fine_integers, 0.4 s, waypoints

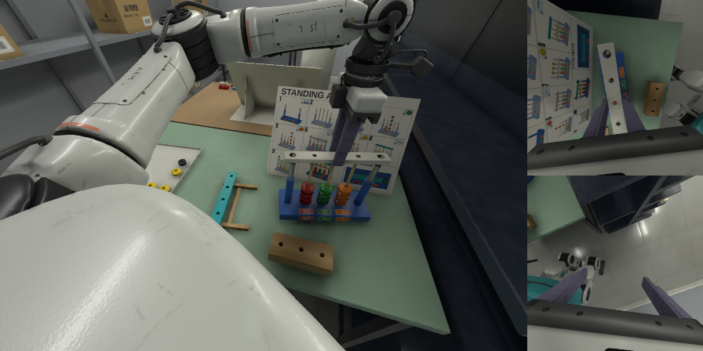R 250 -340 287, 0 0 -100, 0 -100 0, 128. L 507 199 207, 0 0 -100, -72 -69 0, 32. Base. Head 46 44. Camera 127 59 492, 50 52 -69, 72 -70 0
25046,-33980,28675,-31409,4,3,12800,50705,19911,20731,28899,-12294,-8,3153,0,0,0,8004,7681

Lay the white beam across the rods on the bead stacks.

25058,-33997,28684,-31410,4,2,12800,50764,19827,19853,28903,-12285,-15,2152,-18,0,-4,7999,7681
